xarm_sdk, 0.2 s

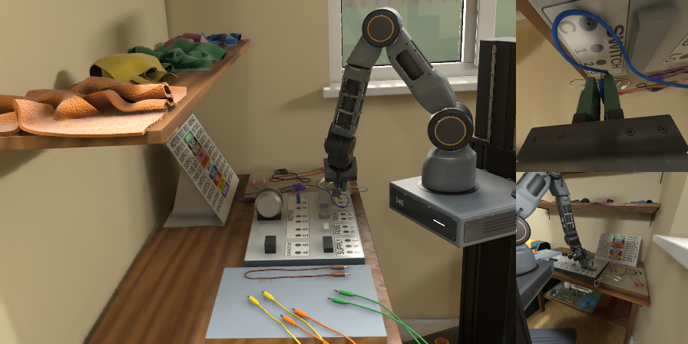R 241 -276 87, -24 -49 -84, 91 -42 -2, 10. Base. Camera 1025 1191 676, -32 -90 -31, -93 35 -6
arm.set_servo_cartesian([241.1, -276.4, 87.0, -178.6, 33.0, 66.2])
arm.set_gripper_position(88)
base.move(0.0, 0.0, 0.0)

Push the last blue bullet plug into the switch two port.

arm.set_servo_cartesian([239.9, -277.3, 76.3, -178.7, 33.0, 66.2])
arm.set_gripper_position(1)
